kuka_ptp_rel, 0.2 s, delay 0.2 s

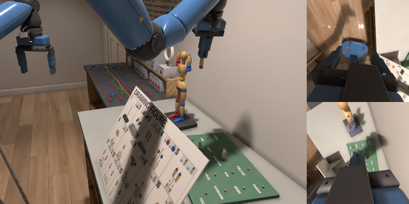R joints 45 34 87 13 -112 -49, 508 -580 1143, 25 4 -97, 17 -99 1, 5. L joints -25 23 93 0 -115 25, 512 13 1061, 0 0 -100, 0 -100 0, 94. Torso joints 840. Base. Camera -329 -408 1325, 91 0 -41, 1 -100 3

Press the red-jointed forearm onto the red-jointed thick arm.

R: PTP_REL {A1 -3.87, A2 4.58, A3 -5.17, A4 -1.82, A5 1.74, A6 7.26}
R: GRIP(0.0)
